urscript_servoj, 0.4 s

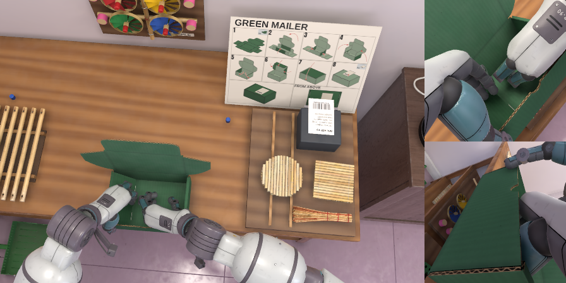R joints 70 26 -69 105 32 -44 -21, 699 147 842, 60 9 -79, 5 99 14, 31, tips 16 34 152, 28 86 154, 6 85 154. L joints 45 36 -14 116 43 -91 4, 655 256 894, -10 6 -99, -90 42 11, 72, tips 22 -10 153, 29 -103 155, 6 -103 154. Torso joints 469. Base. Camera 461 -13 2100, 32 1 -95, 2 -100 0
servoj([1.2284, 0.4495, -1.2026, 1.8292, 0.5611, -0.7691, -0.3670]) # right
rq_move(188) # right
set_thumb([0.016, 0.034, 0.152]) # right
set_index([0.028, 0.086, 0.154]) # right
set_middle([0.006, 0.085, 0.154]) # right
servoj([0.7804, 0.6276, -0.2390, 2.0259, 0.7541, -1.5896, 0.0755]) # left
rq_move(100) # left
set_thumb([0.022, -0.010, 0.153]) # left
set_index([0.029, -0.103, 0.155]) # left
set_middle([0.006, -0.103, 0.154]) # left
set_torso([0.469])
set_base([0.000, 0.000, 0.0000])

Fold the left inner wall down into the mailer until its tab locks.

servoj([1.2301, 0.4474, -1.2127, 1.8111, 0.5745, -0.7632, -0.3779]) # right
rq_move(187) # right
set_thumb([0.022, 0.033, 0.153]) # right
set_index([0.030, 0.084, 0.154]) # right
set_middle([0.006, 0.084, 0.154]) # right
servoj([0.9601, 0.6284, -0.4022, 1.8875, 0.7808, -1.8206, 0.1325]) # left
rq_move(101) # left
set_thumb([0.021, -0.012, 0.153]) # left
set_middle([0.006, -0.104, 0.154]) # left
set_torso([0.467])
set_base([0.000, 0.000, 0.0004])
